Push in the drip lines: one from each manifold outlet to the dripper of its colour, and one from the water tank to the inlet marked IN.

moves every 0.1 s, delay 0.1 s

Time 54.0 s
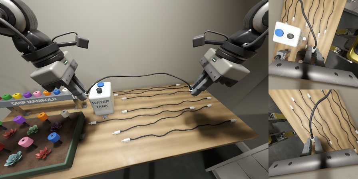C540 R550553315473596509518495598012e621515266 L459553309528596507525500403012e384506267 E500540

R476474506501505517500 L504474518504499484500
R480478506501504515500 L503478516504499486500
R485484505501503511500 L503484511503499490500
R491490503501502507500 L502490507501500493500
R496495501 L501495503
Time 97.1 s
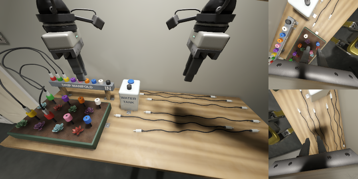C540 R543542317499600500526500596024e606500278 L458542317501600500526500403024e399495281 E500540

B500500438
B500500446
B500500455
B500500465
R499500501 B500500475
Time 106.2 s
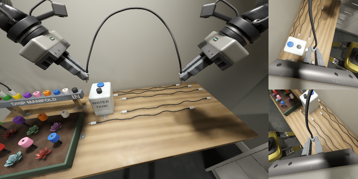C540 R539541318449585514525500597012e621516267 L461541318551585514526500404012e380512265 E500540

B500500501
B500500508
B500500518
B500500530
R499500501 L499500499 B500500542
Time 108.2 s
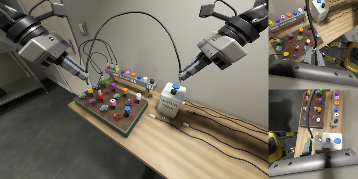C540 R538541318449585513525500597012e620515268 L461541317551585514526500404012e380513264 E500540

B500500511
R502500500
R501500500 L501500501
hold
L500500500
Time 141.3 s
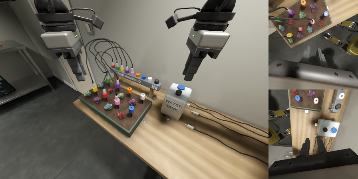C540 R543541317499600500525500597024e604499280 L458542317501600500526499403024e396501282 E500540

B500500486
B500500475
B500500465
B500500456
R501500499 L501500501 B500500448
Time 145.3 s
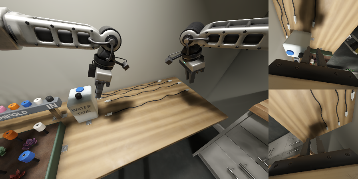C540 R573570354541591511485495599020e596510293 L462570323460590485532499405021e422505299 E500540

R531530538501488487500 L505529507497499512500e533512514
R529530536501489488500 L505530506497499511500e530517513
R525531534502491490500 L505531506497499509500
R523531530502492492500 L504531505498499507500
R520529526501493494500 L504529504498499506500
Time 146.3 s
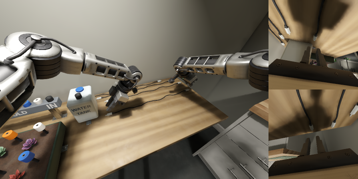C540 R594595380559576525460501592020e585527303 L466595328440577477535500406021e443522308 E500540

hold
hold
R500503500501501500500 L500503500500499500500
R500507500501502500500 L500507500
R500514500500503501500 L500514500500499501500
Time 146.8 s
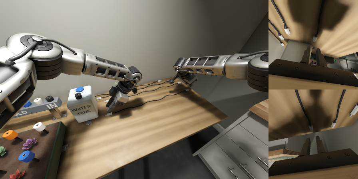C540 R593597380560576525461500592020e585528303 L466597328440577477536500407021e443522308 E500540

R501519499500503501500 L500519500500499501500
R500520499500502500500 L500520500500498500500
R500517500500502500500 L500517501
R500513500 L499513500
R500510500 L500510500
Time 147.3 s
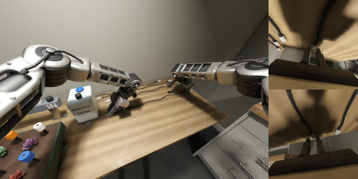C540 R594606379560577523465500594020e582534304 L466606328440576476538500407021e445529309 E500540

R500506500 L500507500
R500504500 L500504500
R500502500
hold
R500501500500500500480 L500501500500500500479
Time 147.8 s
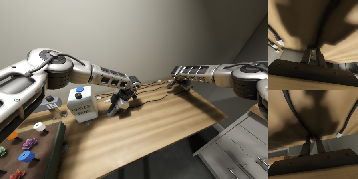C540 R594607380560577523465500594020e581536305 L466608328440576476538500407021e445530309 E500540

hold
hold
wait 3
R499497500 L501497500
R497492499 L502492501
R496482499 L503483502
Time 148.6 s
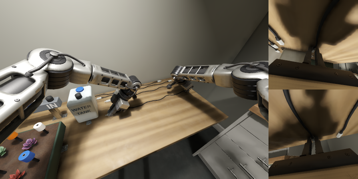C540 R593607379560577523465500594012e582534304 L466607328440576476537500407012e445529308 E500540

R494475497 L505475502501500499500
R491471493500502503500 L504471501501500497500
R489470489500503507500 L502470499502501494500
R486470484500505512500 L499471497503501489500
R484472479499506515500 L496471496505501486500
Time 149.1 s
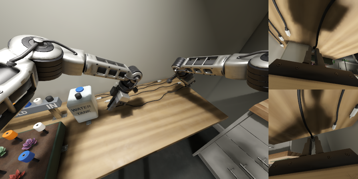C540 R589593376555581521468497595012e588524301 L468593328445581479536500407012e438518307 E500540

R482473477499507517500 L494472495505501484500e459473487
R481473476499508518500 L494473494505501483500
R479474474498508518500 L495474494505501483500
R477474472498508518500 L496474494505501483500
R474474470499508519500 L496474495505501484500
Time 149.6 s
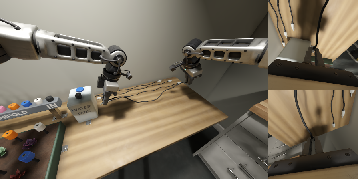C540 R580580364532593515481491598012e598517294 L465580326469594487535499406012e421509301 E500540

R472474468499508519500 L497474495505501484500
R471475467499508518500e519493480 L497474495506502483500
R471474468499508518500e517494481 L497474495506502483500
R471474468499507518500e516496481 L497474494505501483500
R471474468498507519500e516499481 L498473494505501483500
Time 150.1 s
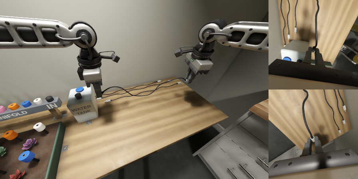C540 R564564346498599511501489599012e610513282 L464565323502600499531499405012e398507286 E500540

R470473468498508519500e515499481 L498473495505501483500
R470472469499508519500 L497473495505501483500
R471473469499508518500 L497473494505502483500
R472473469499507518500 L497473494506502484500
R473475471499507517500 L498474495505501485500
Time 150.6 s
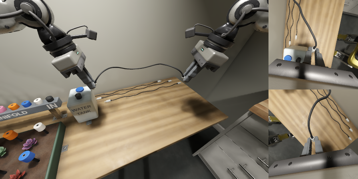C540 R548550328467594512518494598012e618514272 L462550320533594509528499404012e385512273 E500540

R476477474499506515500 L498477496504501486500
R483483482499504511500 L498484497503501490500
R490489489499502507500 L499490498502501494500
R495496495499501504500 L500495499501500497500
L500499500500500499500
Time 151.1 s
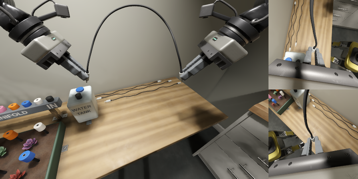C540 R539541318449585514526500596012e621515267 L461541318551585514527500404012e380515266 E500540

hold
hold
hold
hold
hold
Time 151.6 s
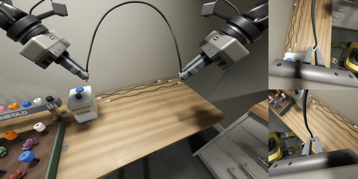C540 R539541318449585514526500596012e621515267 L461541318551585514527500404012e380515266 E500540

hold
B500500502
B500500508
B500500519
B500500532
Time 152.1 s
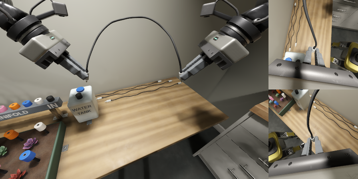C540 R539541318449585514526500596012e621515267 L461541318551585514527500404012e380515266 E500540

R499499500 L499500499 B500500545
B500500555
B500500563
R499500501 L499500500 B500500569
B500500574
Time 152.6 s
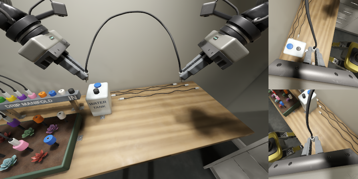C540 R538541318449585514526500596012e619515270 L461541318551585514527500404012e379515263 E500540

B500500577
B500500578
B500500577
B500500573
B500500567
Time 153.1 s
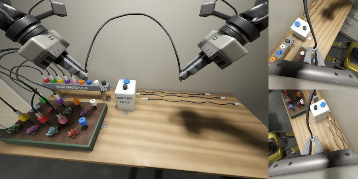C540 R538541318449585514526501596012e620515267 L461541318551585514527500404012e380515266 E500540

B500500559
B500500549
R501500499 B500500538
L501500500 B500500527
B500500515
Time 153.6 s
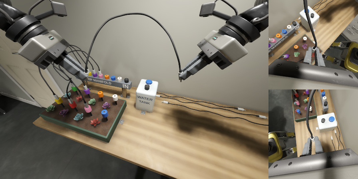C540 R538541318449585514526500596012e620515268 L461541318551585514527500404012e379515265 E500540

R501500500 L501500501
hold
R501500500 L501500500
hold
hold
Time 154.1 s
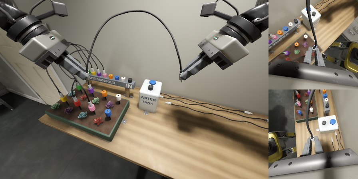C540 R539541318449585514526500596012e621515267 L461541318551585514527500404012e380515266 E500540

hold
R498501502 L500501501500498500500
R494501504500500501500 L501502502501495500500
R489502509501500502500 L502504504502491499500
R485503512501501502500 L502505505503487499500
R481505515501501502500 L502506506503484499500
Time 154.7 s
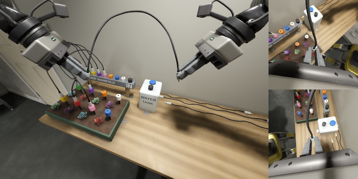C540 R535541321447584514527500596012e619514270 L462542319550584520536501407012e379515265 E500540

R479505517501501503500 L503507507503482498500
R479505518501501504500 L503507507504482498500
R479505517501501504500 L502507507504482499500
R479505517502501503500 L502507507504481499500
R479505517502501503500 L502508507503481498500
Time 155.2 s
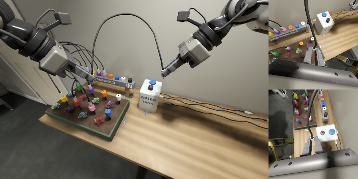C540 R524544329443581516528500596012e612514280 L463546323541581541564506424012e379515265 E500540

R479505517501501503500 L502507507503482498500
R479504518501501503500e485497515 L502507506503482499500e506491508
R478505518501501503500 L502507506504481499500e509489510
R479505517501501503500 L502507506504481498500
R479505517501501503500 L501507506503481498500
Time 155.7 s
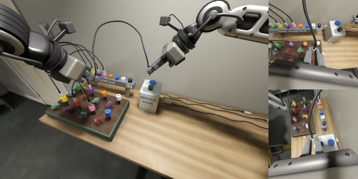C540 R513547339439577519530500596012e604513288 L464550326526577558586508450012e383511269 E500540

R479504517502501503500 L501508506503481499500
R479504517502501503500 L501508506503481499500
R479505517501501503500 L501507505504482498500
R478505517501500503500 L501507505504482498500
R478504517502500504500 L500508505503481499500e524490521
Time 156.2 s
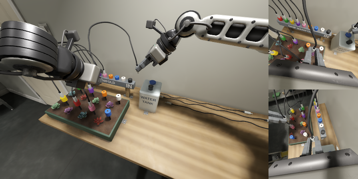C540 R501550348436574521531500595012e595515296 L465554329507572569598507483012e391508280 E500540

R479505517501501504500 L501507505503481499500e525490521
R480505518501501503500 L501507504503481498500e525493520
R478506518501501503500 L501509504503481498500
R477507519502501503500 L501511505504481499500
R476512520502501503500 L501514505504482499500
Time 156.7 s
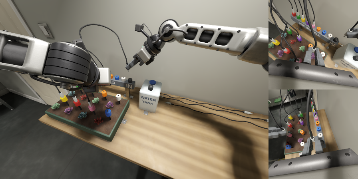C540 R490553357431569523532500595012e584519302 L465558332484568571598505518012e405505291 E500540

R474515521501501503500 L501518504503482499500
R474518521501501503500 L502520504503483498500
R477517519501501503500 L502520504503485499500
R484512514501501502500 L501515503502490499500e519504509
R489507509 L501509501501494499500e513498504
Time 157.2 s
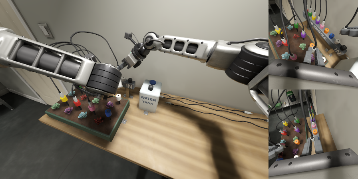C540 R478560367428565525533500594012e572526307 L466567334465565568589501545012e416509299 E500540

L501503500501497499500e507497501
L500501500500499500500
R501500500
hold
R500500500 L500500500
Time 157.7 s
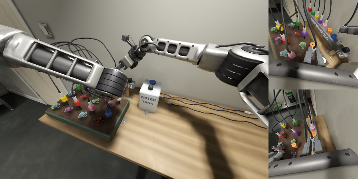C540 R475562369428565526534500594012e568527308 L466569334461564566586500550012e420508300 E500540

hold
hold
R496502501 L498502503
R492504503 L495504507
R487507506 L492507513
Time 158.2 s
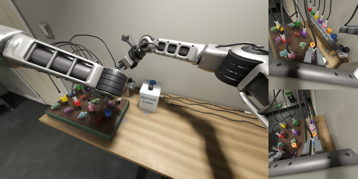C540 R474562370428565526534500594012e567528308 L465570335461564566586500550012e419509300 E500540

R482509507 L490509517
R482509507 L489509517
R484506506 L491507514
R489503504 L494503510501500500500
R493502503 L497501506
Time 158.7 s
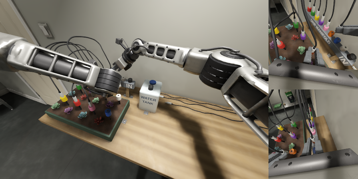C540 R465566373428565526534500594012e556531309 L461574343461564566586500550012e415511299 E500540

L499501503
hold
R500501500 L500502500
R500504500 L500504500
R500508500 L500507500499500499500
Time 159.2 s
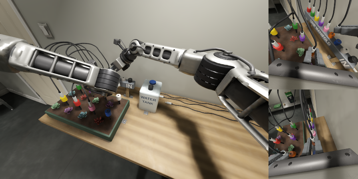C540 R464567374428565526534500594012e555531309 L460574344461564566586500550012e415512299 E500540

R500510499 L500510500
R501510500500500499500 L500510500
R500511501 L500511500498500500500
R500510501499500498500 L500510500
hold
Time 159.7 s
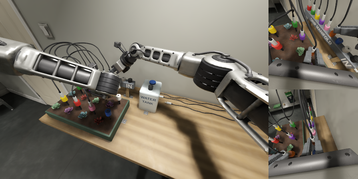C540 R464569374428564526534499594012e555533310 L460577345461564566586500551012e415514301 E500540

hold
hold
hold
R501513500 L500512500497500498500
R501517500498500497500 L500515500
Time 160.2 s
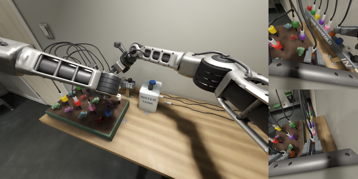C540 R464570374428564527534499594012e555533310 L460577345461563567586500551012e415514301 E500540

R501520500498500496500 L500518499496501498500
R502523500497500495500 L501520499494501498500e499504501
R502526500497499495500 L501521499
R503527500497499494500 L501522499494501497500
hold
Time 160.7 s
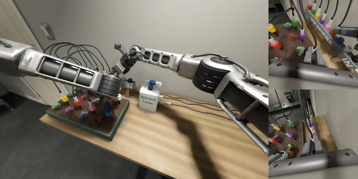C539 R464571375428564527534498594012e555534310 L460578345461563567586499551012e416515302 E500540

hold
hold
R502523500496499495500 L500518499494501498500
R501518500496499496500 L500514499495501499500
R501513500497500497500 L500510499
R501508500498500497500 L500506500496501499500
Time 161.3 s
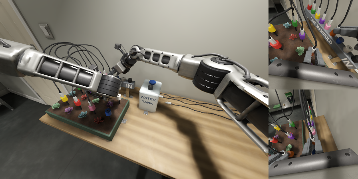C539 R464571374428564527534499594012e555534310 L460578345461563567586499551012e416514301 E500540

R500503500499500498500 L500502500498500500500
R500498500499500500500 L500498500499500500500
R500497500
L500497500
hold
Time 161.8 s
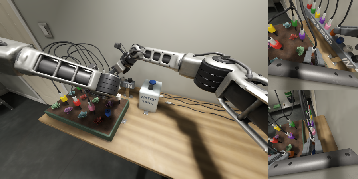C540 R464571373428564526534500594012e556533309 L460578344462564566586500550012e415514300 E500540

hold
hold
hold
R500497500501500501512 L500498500501500501512
hold
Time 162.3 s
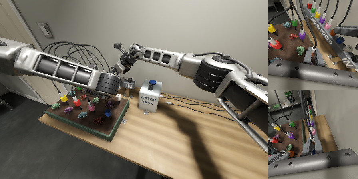C540 R464570374428564526534500594021e556533309 L460578344462564566586500551021e415514300 E500540

L500499499
hold
R502502500 L501501499
R504499498 L502498496
R508494496 L504493492
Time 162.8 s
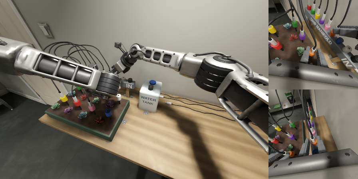C540 R465569373427564526534500594024e557533309 L460577343461564566586500550024e416513300 E500540

R514488495500500499500 L507488487
R520483492e523483498 L509483483499502500500
R524479489499499497500 L510479482497505501500
R526476486498499495500 L509475483495509502500
R528474484497499494500 L508473484493513503500e491479487
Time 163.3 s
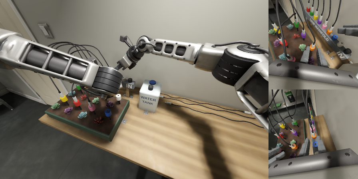C540 R476560369430567525533499594024e568524307 L465567335465566567590503544024e415507298 E500540

R529474483497499493500 L506472485492515504500
R529474482497499492500 L505472485491516504500
R528478482498499491500 L504476487491517503500
R526484482497499491500 L502481490491517504500
R525490482497499492500 L500487493491517504500
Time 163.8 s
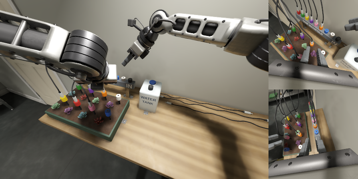C540 R491548359440577521532499595024e579513302 L467553328480575564598514514024e407500289 E500540

R523495482497499492500 L498492496491517504500
R522498481497499492500 L497495497491517504500
R522498481497499491500 L496496496491516504500
R523499482497499491500 L496496496491516504500
R522498482497499492500 L496496496491517504500
